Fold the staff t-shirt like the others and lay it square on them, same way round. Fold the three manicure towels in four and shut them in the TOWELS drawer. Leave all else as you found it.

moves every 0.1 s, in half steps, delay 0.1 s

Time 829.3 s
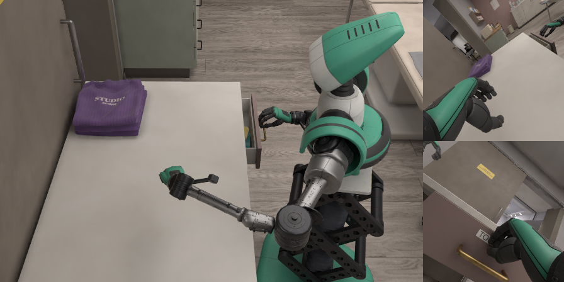C542 R559850670415552494448415497004t515537625i521557625m504556625r488557622l472559609e650809612 L474793516495598521524521405047t515484624i521423625m504422625r487422622l472420609e553752444

R468500502e497500519
R471498501i500499500m500508503
R476498502
R480500501
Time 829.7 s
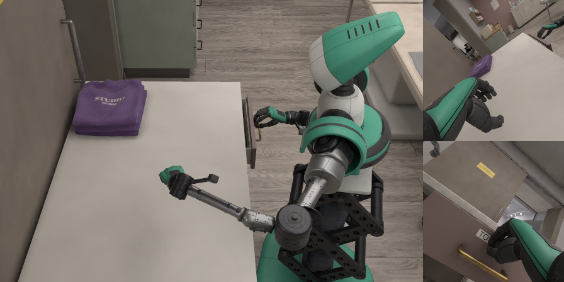C542 R554850670415552494448415497004t515537625i521556626m504556625r488557622l472559609e650809615 L474792516495598521524521405047t515484624i521423625m504422625r487422622l472420609e553752444

R482500501
hold
Rm499508503
hold
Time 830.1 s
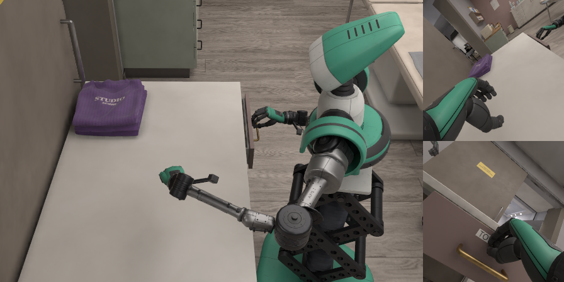C542 R552850670415552494448415497004t515537625i521556626m504557626r488557622l472559609e648810616 L474793516495598521524521405047t515484624i521423625m504422625r487422622l472420609e553752444

hold
R490498501
R488498501m499507503
R486498502
R486500502
R484500502m499508502
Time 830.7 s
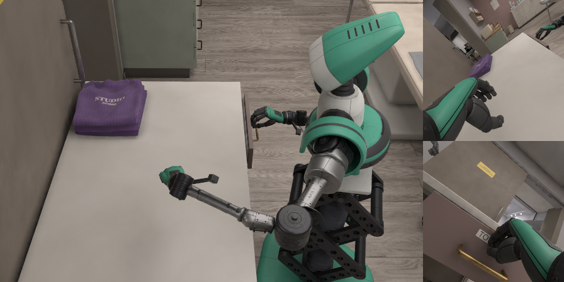C542 R551849670415552494448415497004t515537625i521556626m504556626r488557622l472559609e648810616 L474793516495598521524521405047t515484624i521423625m504422625r487422622l472420609e553752444

R484500502
R486500502
R486500502
R484500502
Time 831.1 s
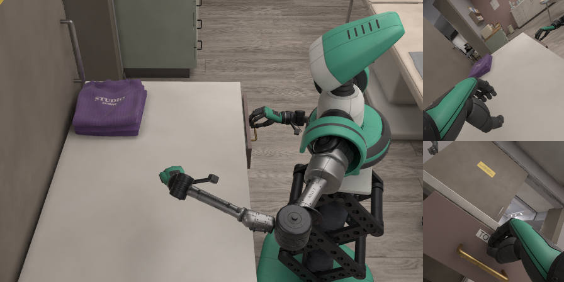C542 R549850670415552494448415497004t515537625i521556626m504556625r488557622l472559609e647811616 L474793516495598521524521405047t515484624i521423625m504422625r487422622l472420609e553752444

R484500502m500508503
R486500502
R486500502
R485498500
